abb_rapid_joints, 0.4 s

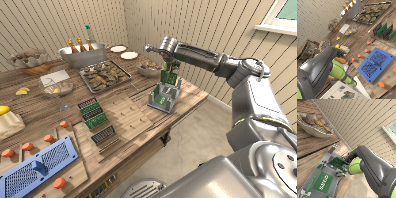R joints 93 55 -84 95 51 -99 88, 554 -381 197, 4 -6 -100, 59 -80 7, 0, tips 15 39 124, 24 52 125, 6 53 124, -10 42 56, -22 42 51. L joints 112 93 -71 118 -87 93 -154, 354 413 324, 1 -1 -100, -100 0 -1, 96, tips 15 12 123, 21 -106 124, 4 -106 125, -13 -107 122, -28 -104 102. Torso joints 334. Base. Camera 95 -34 545, 64 -30 -71, -42 -91 0
T_ROB_R: MoveAbsJ [93.0,55.1,-84.3,95.0,51.2,-98.7,87.7], vmax, fine, tool0;
T_ROB_R: g_MoveTo 0.0;
T_ROB_R: Set_thumb [14.8,38.8,123.9];
T_ROB_R: Set_index [23.6,52.2,125.3];
T_ROB_R: Set_middle [5.6,53.1,124.4];
T_ROB_R: Set_ring [-10.1,41.9,56.3];
T_ROB_R: Set_little [-21.9,41.7,51.2];
T_ROB_L: MoveAbsJ [112.3,92.7,-70.9,118.0,-87.2,93.1,-154.3], vmax, fine, tool0;
T_ROB_L: g_MoveTo 96.0;
T_ROB_L: Set_thumb [15.0,12.0,123.1];
T_ROB_L: Set_index [21.1,-105.6,124.2];
T_ROB_L: Set_middle [4.0,-106.2,125.3];
T_ROB_L: Set_ring [-12.6,-106.9,121.5];
T_ROB_L: Set_little [-28.2,-104.4,102.2];
Set_torso [334.0];
Set_base [0.0,0.0,0.0];

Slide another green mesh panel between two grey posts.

T_ROB_R: MoveAbsJ [91.3,54.0,-84.2,92.0,52.4,-97.6,86.8], vmax, fine, tool0;
T_ROB_R: Set_thumb [17.2,57.2,117.0];
T_ROB_R: Set_index [21.0,41.9,120.8];
T_ROB_R: Set_middle [5.3,45.7,120.4];
T_ROB_R: Set_ring [-10.6,41.4,57.0];
T_ROB_R: Set_little [-21.2,41.0,51.8];
Set_base [0.1,0.0,0.0];
